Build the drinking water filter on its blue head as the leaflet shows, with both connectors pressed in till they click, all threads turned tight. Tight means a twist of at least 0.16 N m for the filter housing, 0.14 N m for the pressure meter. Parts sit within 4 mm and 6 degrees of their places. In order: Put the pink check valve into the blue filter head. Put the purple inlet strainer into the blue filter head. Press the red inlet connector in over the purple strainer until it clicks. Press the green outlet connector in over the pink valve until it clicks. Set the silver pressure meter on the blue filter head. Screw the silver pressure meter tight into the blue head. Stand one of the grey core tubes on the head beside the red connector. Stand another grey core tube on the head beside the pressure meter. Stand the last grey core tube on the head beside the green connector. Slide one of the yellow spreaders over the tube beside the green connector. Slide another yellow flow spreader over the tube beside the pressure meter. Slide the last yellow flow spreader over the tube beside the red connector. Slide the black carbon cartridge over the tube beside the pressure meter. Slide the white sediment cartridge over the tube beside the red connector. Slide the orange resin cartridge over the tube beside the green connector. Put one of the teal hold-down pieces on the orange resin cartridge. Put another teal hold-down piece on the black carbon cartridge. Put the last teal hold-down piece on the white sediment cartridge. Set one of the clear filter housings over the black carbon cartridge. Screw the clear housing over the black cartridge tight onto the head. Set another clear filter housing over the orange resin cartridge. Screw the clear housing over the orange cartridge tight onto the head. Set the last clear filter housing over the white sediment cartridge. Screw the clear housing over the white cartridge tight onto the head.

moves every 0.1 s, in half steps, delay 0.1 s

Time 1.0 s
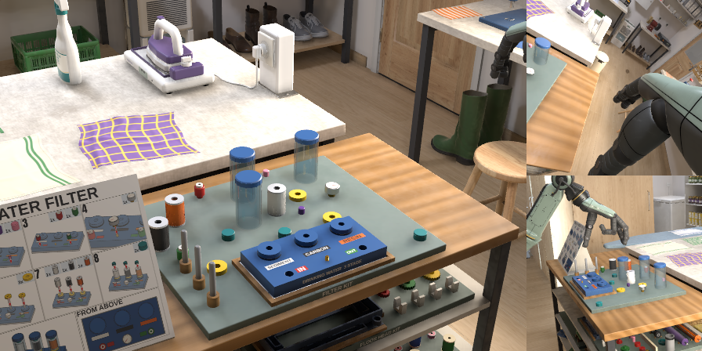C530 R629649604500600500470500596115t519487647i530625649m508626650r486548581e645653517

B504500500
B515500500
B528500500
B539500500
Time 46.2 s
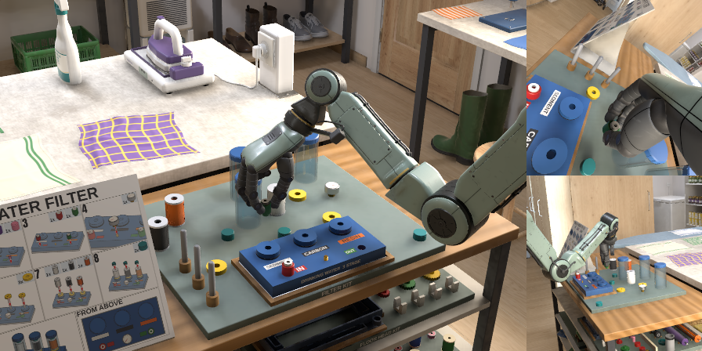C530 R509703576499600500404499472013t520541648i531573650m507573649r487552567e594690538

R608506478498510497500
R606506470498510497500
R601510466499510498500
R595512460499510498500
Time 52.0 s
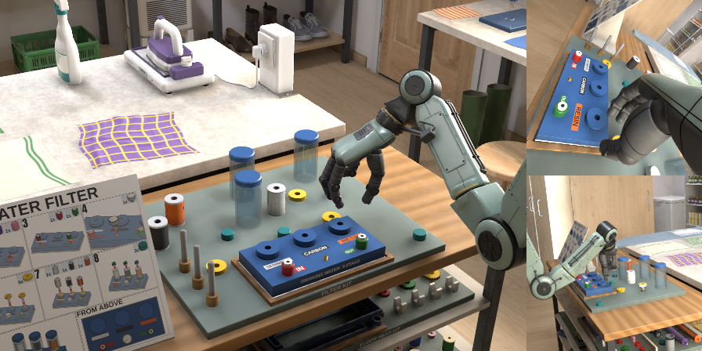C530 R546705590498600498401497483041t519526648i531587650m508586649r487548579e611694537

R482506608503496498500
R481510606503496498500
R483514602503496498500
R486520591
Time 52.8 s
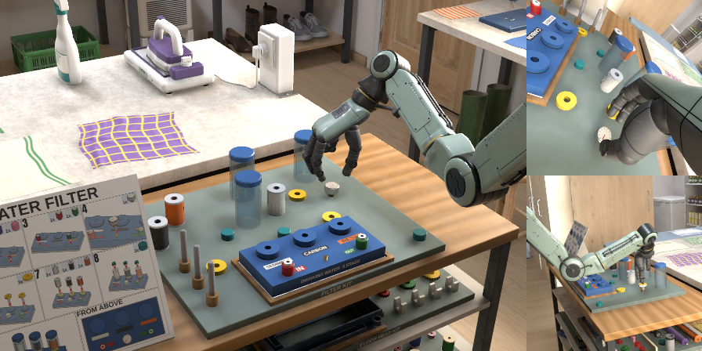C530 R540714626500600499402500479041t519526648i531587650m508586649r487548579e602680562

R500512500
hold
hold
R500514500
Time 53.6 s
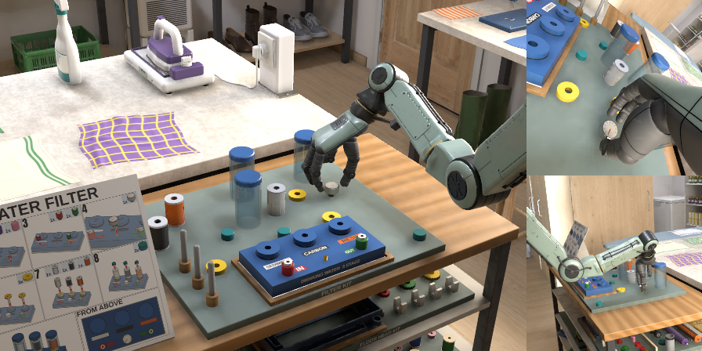C530 R540720626500600500402500479039t519528648i531586650m508586650r487548579e603681561

R500508500i500499500r500500501
Rt500506499i499497499m500496499r500501499
Rt500499500i500501500m500501500r500501500
Rt500503500i500498500m500499500r500500499
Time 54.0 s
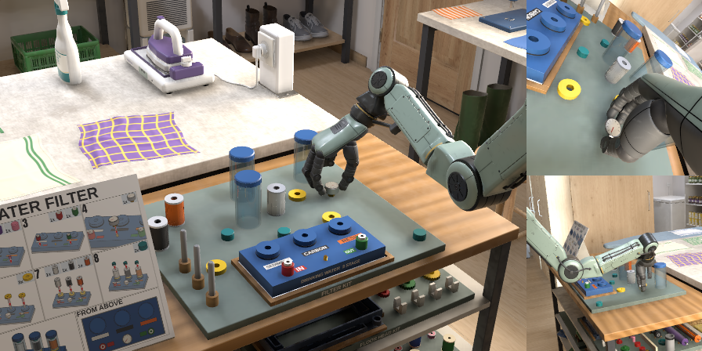C530 R540722626500600500402500479031t520533648i530583649m508582649r487549579e603682560

Rt500507499i500496500m500497500r500500497
Rt501513497i499493499m499493498
Rt501512497i499494499m499494498r500500496
Rt501511497i499492498m500494498r500500497
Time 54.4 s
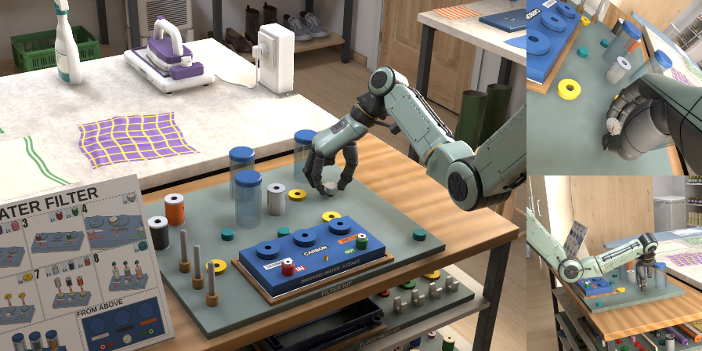C530 R540722626500600500402500479026t520536647i530581650m508580649r487549575e603682560

Rr500500497
Rm500495499r500501497
Rt501506499i500495499m500497500r500501497
Rr500501497
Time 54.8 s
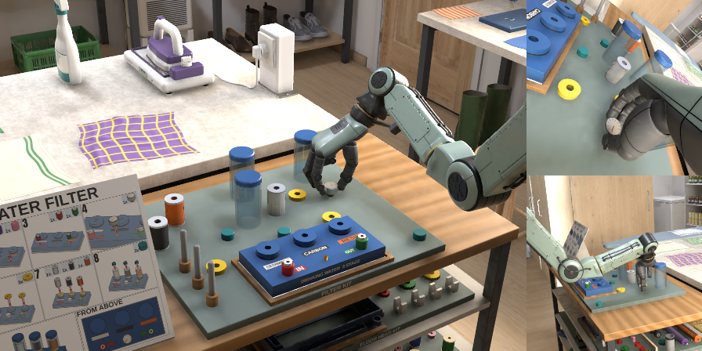C530 R540722626500600500402500479026t519536648i531580649m508580649r487550571e603682560

R499496498r500501497
R500478496t501509498i499495499
R500458488m500496499r500501498
R496448463
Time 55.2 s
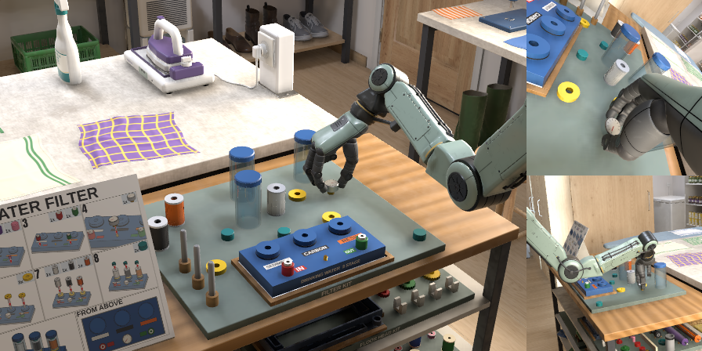C530 R540717625500600500402500479026t520535648i531580650m508579649r487551568e603682560

R491450433t501509498i499494499
R489460413t501511498i499493499m500495499
R489472403t501512497i499492498m500495498
R488482397t501513497m500494498
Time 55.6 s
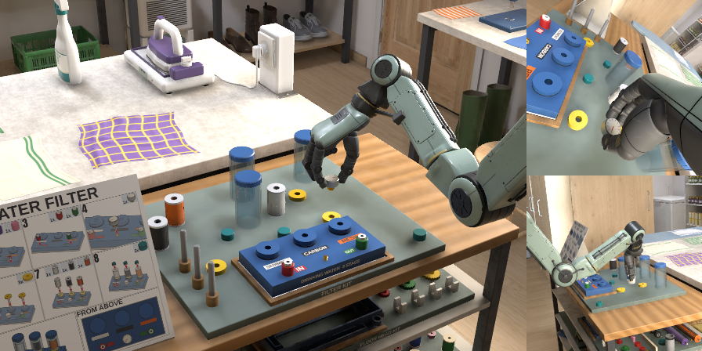C530 R538708607500600501402500479025t519535648i531580650m508579650r487551567e604688550

R488490397t501514496i499491498m500493498
R488494397
R487496395
R487498395
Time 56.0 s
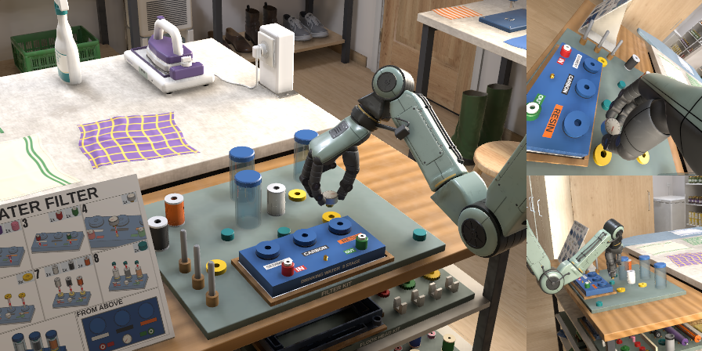C530 R535706584500600501402500479025t519535648i531579650m508579650r487551567e607694535

R488500397
R487500400
R489502406
R490504419497500499500
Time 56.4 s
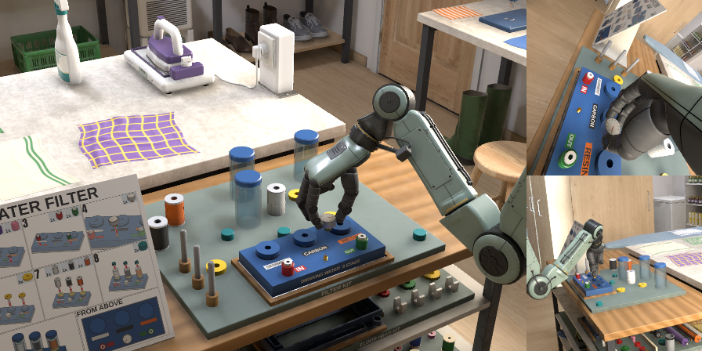C530 R533706562500600501402500479025t519535648i531579650m508579650r487551567e611698522

R492506434
R495508454t502515497
R497510472t502512497i499493498m499495498
R499506487t502511497
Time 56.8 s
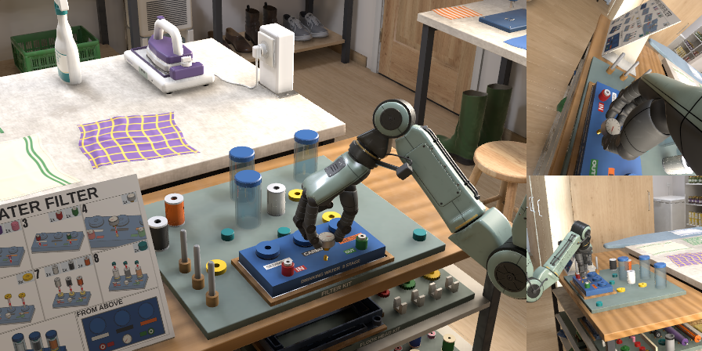C530 R532708551501600500402501479025t519535649i531579650m508579650r487551567e614699517

Rt502510497i499494498m500496498
R500500500m500496499
hold
R500502500
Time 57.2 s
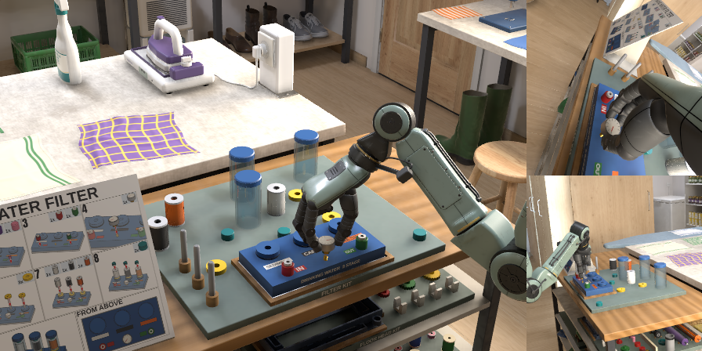C530 R532709550500600500402500479025t520535648i531579650m508579650r487551567e615699516

R501508502500500504500
R502514503501500509500
R502518503501500506500
R500520500501504502500
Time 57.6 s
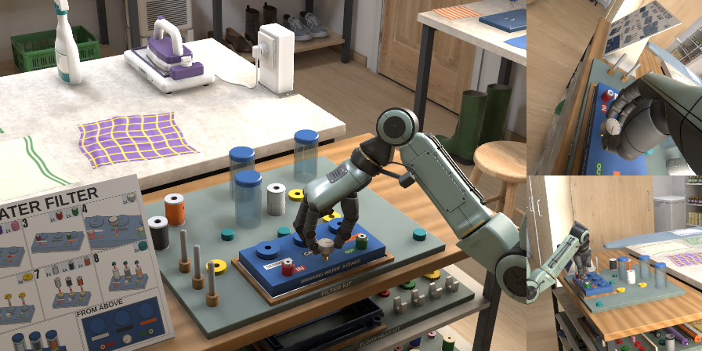C530 R532711551497600500402497479025t520535648i531580650m508579650r487551567e618699514

R499512498500526500500
R499504498500550500500
R499502498500562500500t502512497
R499502498500568500500t502514497i499493499m500495498
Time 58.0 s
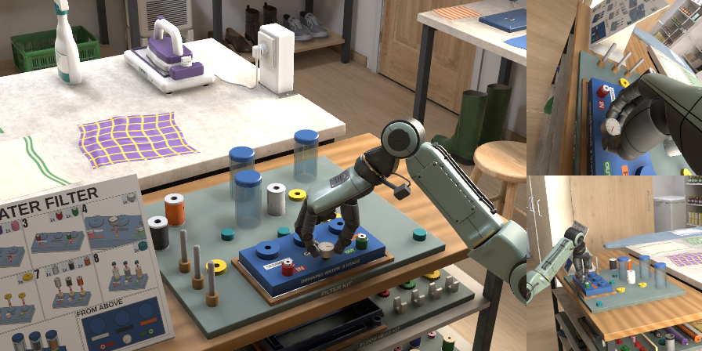C530 R532713550497600501401497510025t519535648i531579650m508578650r487551567e624700509

R499502498501568502500t503515496i498492498
R499502498503568501500
R499502498502568499500
R497502499501554502500
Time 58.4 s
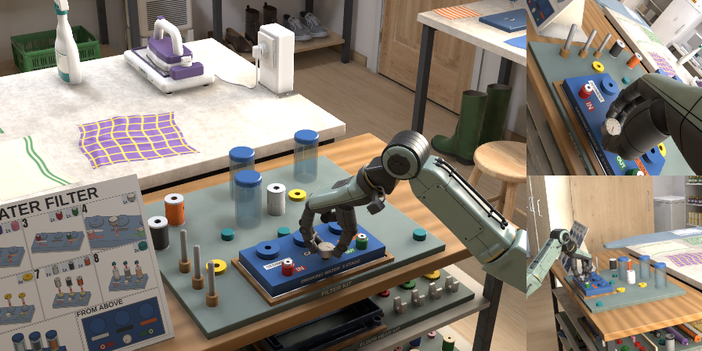C530 R532713550498600503419497558025t519535648i530579650m508578650r487551567e628700506

R497502499501528502500
hold
hold
R500500500
hold
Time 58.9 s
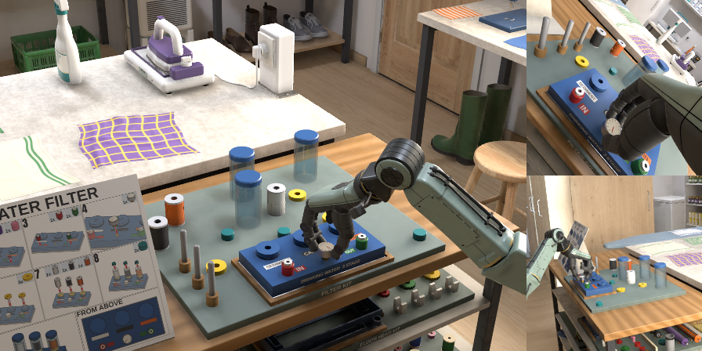C530 R532713550498600503426496568025t519535648i530579650m508578649r487551567e628700506

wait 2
Rt503513497
Rt501506499i500497499m500498499
Rt500499500i500501500m500501500
hold
Rt500499500m500501500
Ri500501500m500501500
hold
R498486501499480498500t500497500i500504500m500504500
R494468501498452497500t500496500
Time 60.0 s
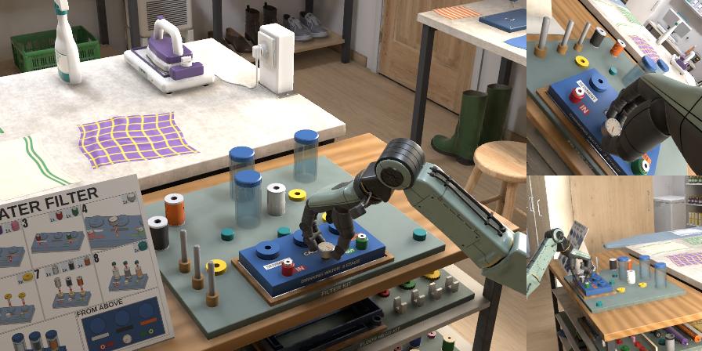C530 R532713550498600503425497566029t519533648i531582650m508581650r487551567e627700507

R492462503498436497500i500502500
R489478505498430497500r500498505
R483494506498426497500t501499500m500501500r500499506
R475504509496422498500t501499500r500499508
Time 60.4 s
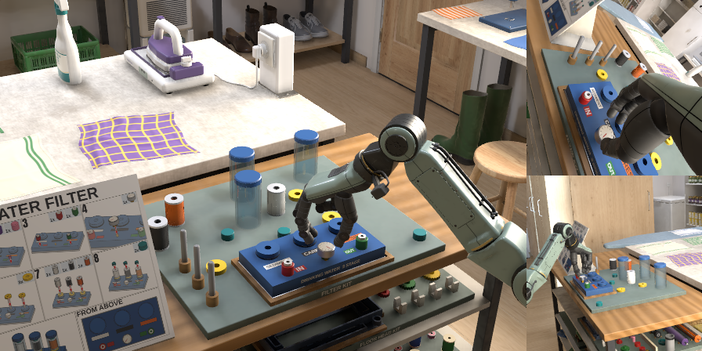C530 R529706551500600502403499523036t519529648i531584650m508584650r487550570e618699512

R472506508496424500500r500499507
R483504506497452499500r500499505
Rt500499500r500499503
R500500500
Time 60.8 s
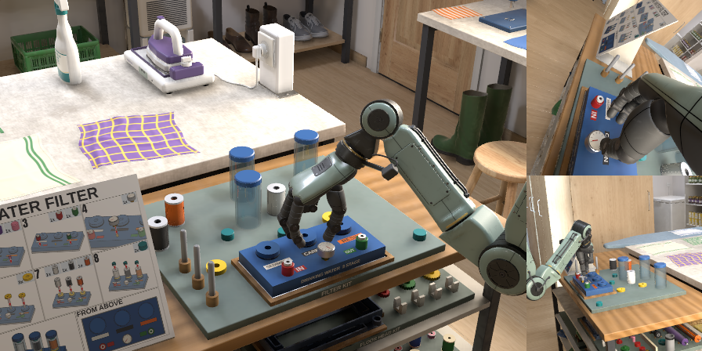C530 R525707552500600500402500479037t520528648i531584650m508585650r487549578e610698520

Rr500500501
R500502500
R500510500
R499514498
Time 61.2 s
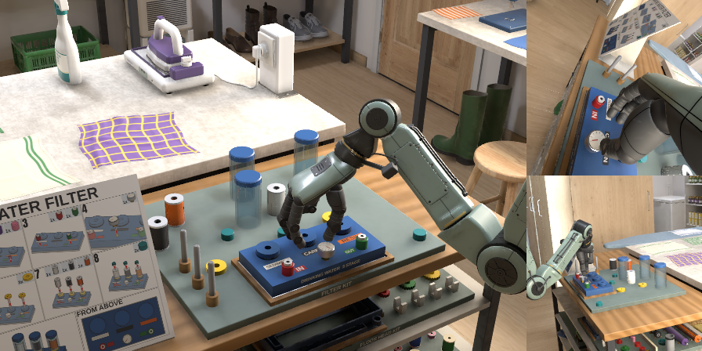C530 R525708552500600500402500479038t519528648i531584650m508585650r487549579e611698519

R503510493
R506510487t500500501
R504510483
R500510481498500501500t504499501
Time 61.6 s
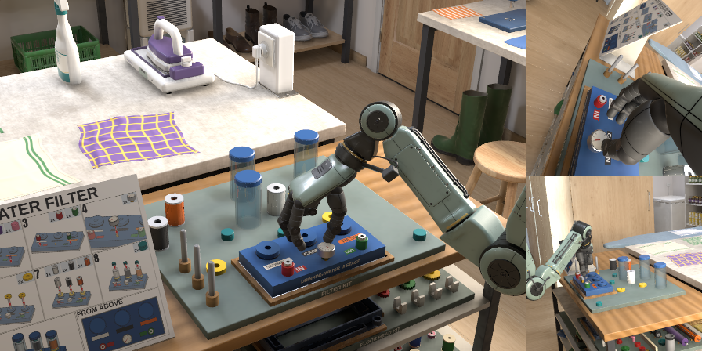C530 R526708551501600501402501479038t516528648i531584650m508585650r487549580e611698518

R496510482
R491512485t505501501
R485512488
R485512491t505503500
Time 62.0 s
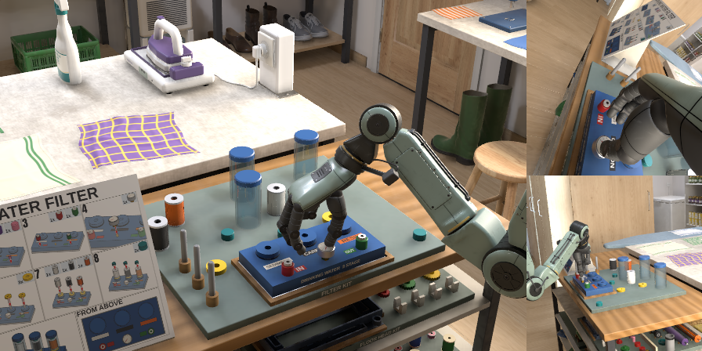C530 R524708547501600501402501479042t518524649i531584650m508585650r487549580e611698518

R485512495t504505500
R484512501t504507499
R483512503t503508499
R484512508
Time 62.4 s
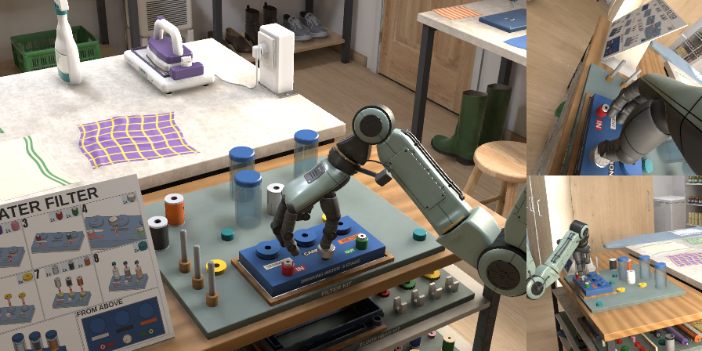C530 R521708547501600500402501479042t522523649i531584650m508585650r487549580e609698519

R488512512t500508499
R492512514t499508499
R498510515t498507499
R501510516t498506499
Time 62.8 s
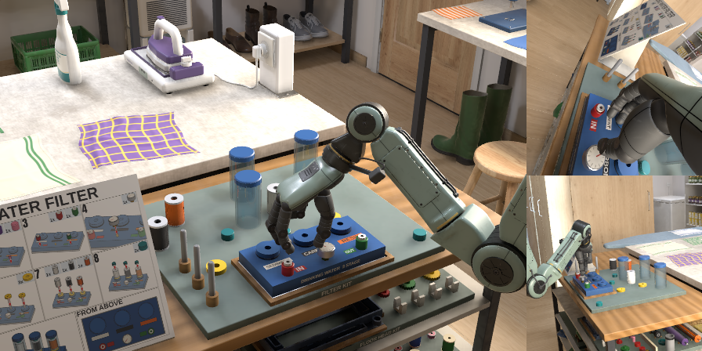C530 R520708550501600500402501479038t522528649i531584650m508585650r487549580e607697521

R504510514t498505499
R507510512t497503499
R512510509t497502500
R515510505t496500500
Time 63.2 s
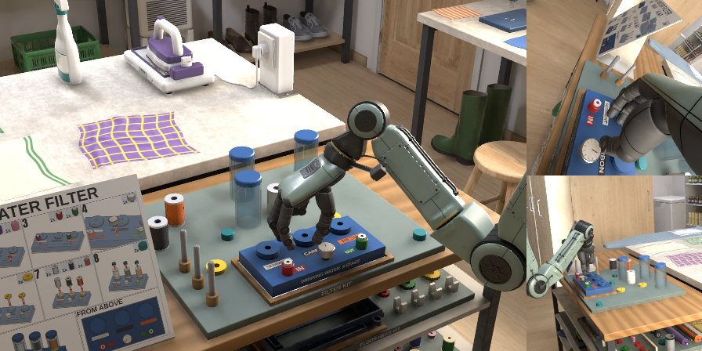C530 R521709552501600500402501479033t521532647i531584650m508585650r487549580e608697521

R515510502t497498501
R517510497t498496501
R515510491t499494502
R513510487t501493502
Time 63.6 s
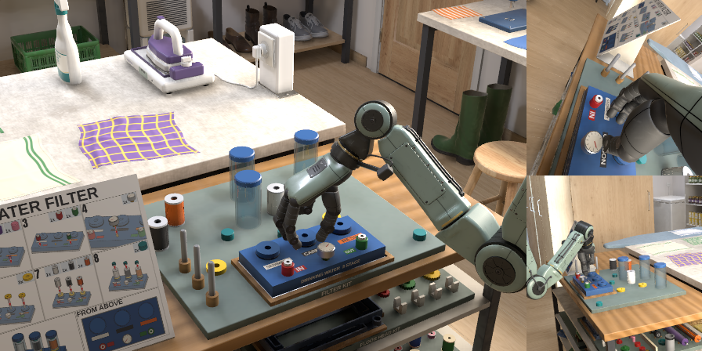C530 R524709553500600500402500479032t516534647i531584650m508585650r487549580e610698520

R509510485t503493502
R506512482t505494501
R500512481t506495501
R496512482t506497501
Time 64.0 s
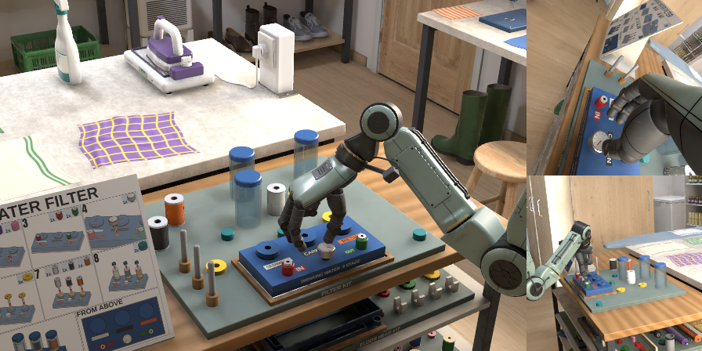C530 R526708550500600501402501479039t516526649i531584650m508585650r487549580e612698518

R492512484t506499501
R490512487t506501500
R486512490t506503500
R484512493t505505500
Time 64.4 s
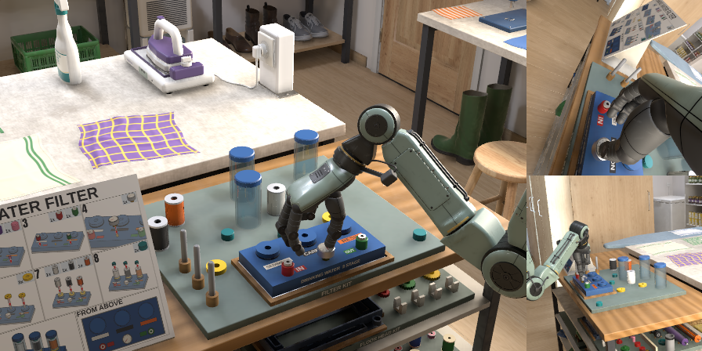C530 R524708547501600501402501479044t519522649i531584650m508585650r487549580e611698518

R483512499t504506500
R484512505t503507499
R486512508t501508499
R488512512
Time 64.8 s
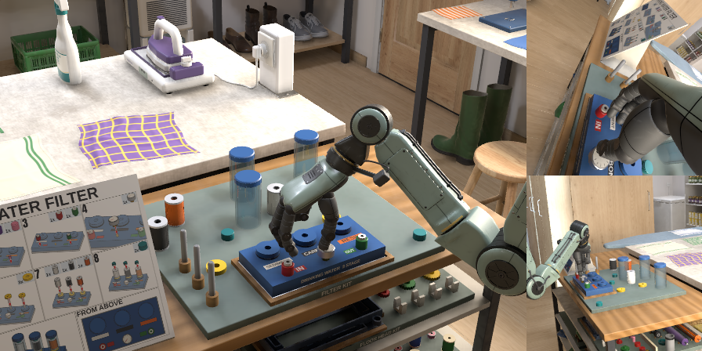C530 R521709547501600500402501479042t523524649i531584650m508585650r487549580e608697519

R492510514t498507499
R495510515t497506499
R501510516t497505500
R505510516t497504500
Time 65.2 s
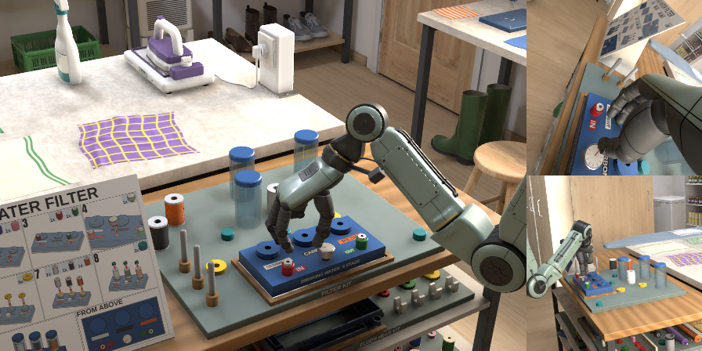C530 R519709550501600500402501479037t522529648i531584650m508585650r487549580e607697521

R507510512t497502500
R511510510t496500500
R515510505
R517510501t497497500
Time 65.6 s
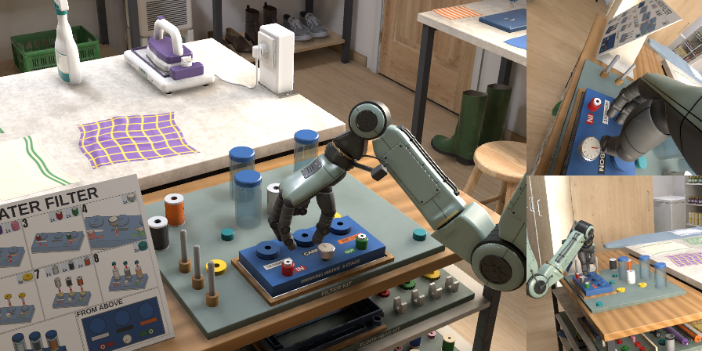C530 R522709553501600500402501479033t520532648i531584650m508585650r487549580e608697521

R517510497t498496501
R515510493t500495501
R513510487t502494501
R509510485t503495501
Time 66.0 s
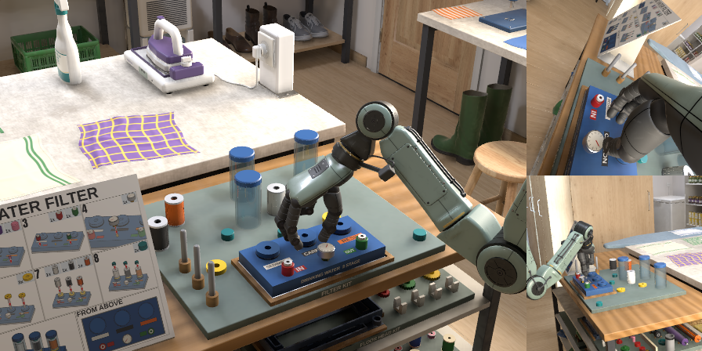C530 R525709552500600500402500479035t515530648i531584650m508585650r487549580e611698519

R506510482t504496501
R501510483t505498501
R497512483t505499501
R492512484t505501501
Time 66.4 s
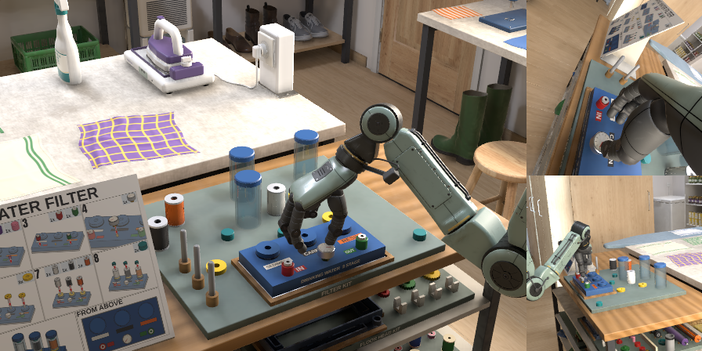C530 R525709549501600500402501479041t517525649i531584650m508585650r487549580e612698518

R489512486
R486512490t505503500
R484512493t504505500
R483512499t504507499
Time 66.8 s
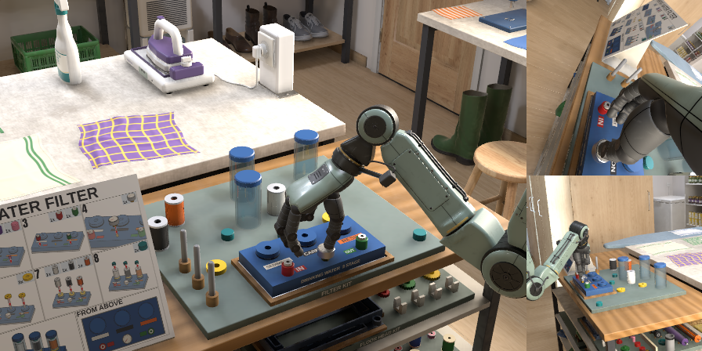C530 R523709547501600500402501479043t520522650i531584650m508585650r487549580e610698518

R483512503t502508499
R485512509t501508499
R488510512t500507499
R491510512t498506499
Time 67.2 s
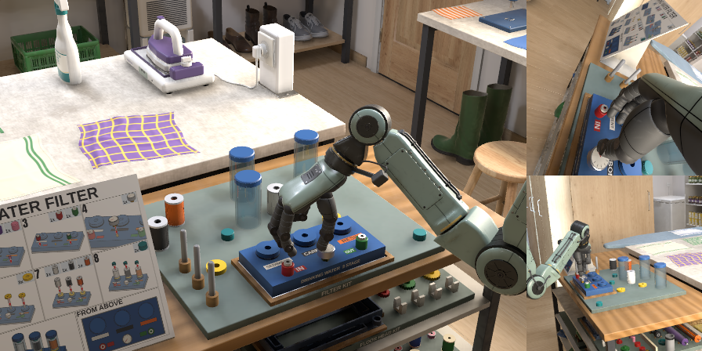C530 R520709548501600500402501479039t523526649i531584650m508585650r487549580e608697520

R495510515t498506499
R501510516t497505499
R505510516
R507510512t497502500
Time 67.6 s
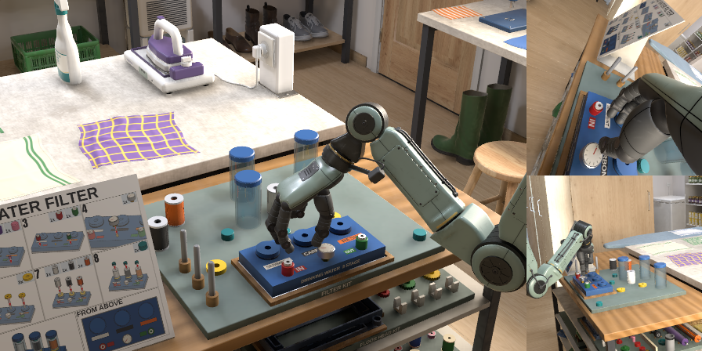C530 R520709551501600500402501479035t522530648i531584650m508585650r487549580e607697521

R511510510
R514510508t497499501
R515510502t497497501
R517510497t498495501
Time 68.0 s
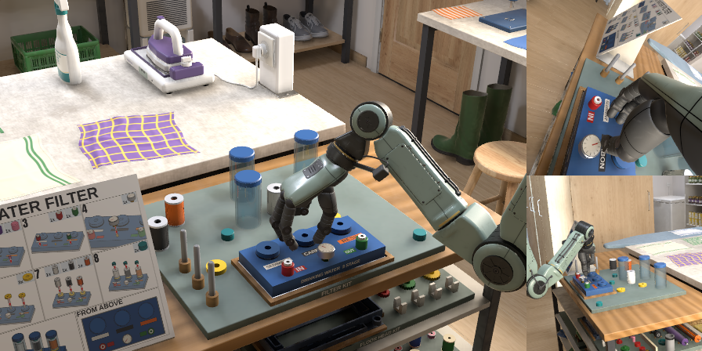C530 R522709553500600500402500479032t519534648i531584650m508585650r487549580e609697520

R516510492t500494501
R514510489t502493501
R509510485
R506510482t504495501
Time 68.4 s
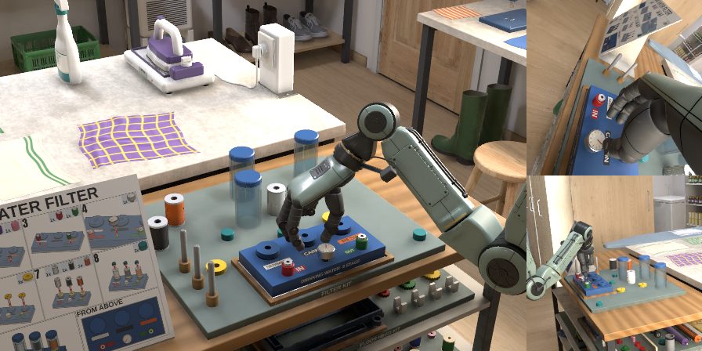C530 R525709552500600500402500479037t516529648i531584650m508585650r487549580e611698519

R501510483t505497501
R499508484t505499501
R505498490t506500501
R512490497t507501501
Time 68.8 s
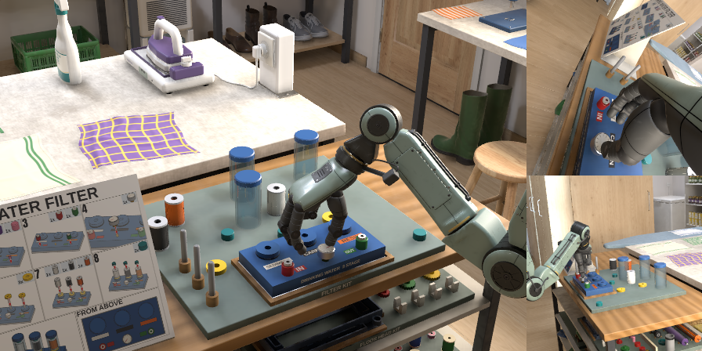C530 R526709549501600500402501479041t517525649i531584650m508585650r487549580e612698518

R510488501t502502500
Rt499502499
Rt498502499
hold
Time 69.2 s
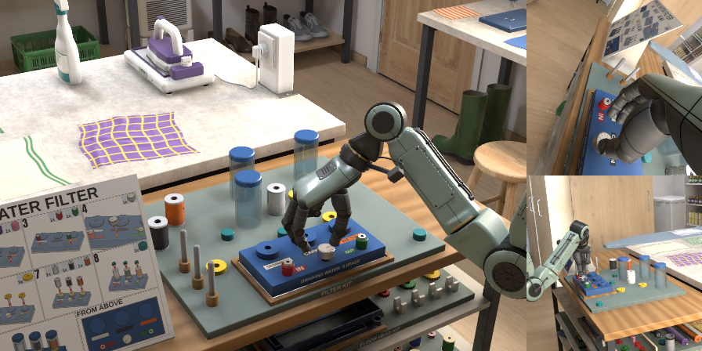C530 R527707549500600500402500479039t521527649i531584650m508585650r487549580e613698518

R501502502
R516504507t499500500
R529508513
R522520510
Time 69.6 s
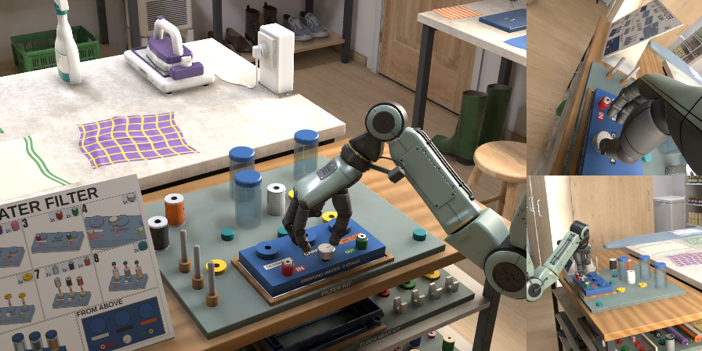C530 R529708550500600500402500479038t520527648i531584650m508585650r487549580e615699517

R508532502t500501500i500499500m500498500
R500526500t500503500m500499500
R497514499t501513497i499494499m500494498r500500498
R500506500t500501500i500499500m500499500r500500501
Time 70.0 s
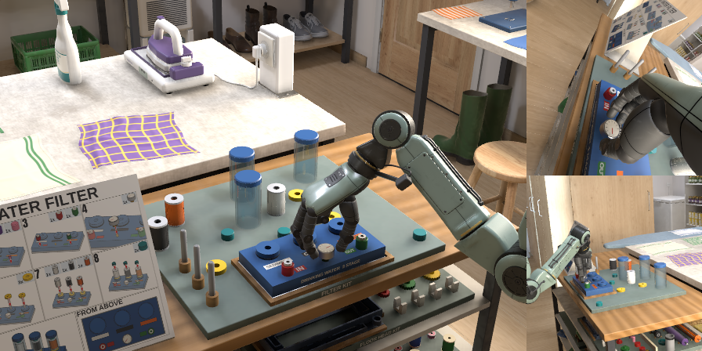C530 R531713550500600500402500479035t520529648i531583650m508583650r487549579e617699515

Rt500509498i500496499m500495499r500500499
Rt500497501i501502501m500502501r500500501
Rt500496501i500500501m500500501
Ri500497501m500497501
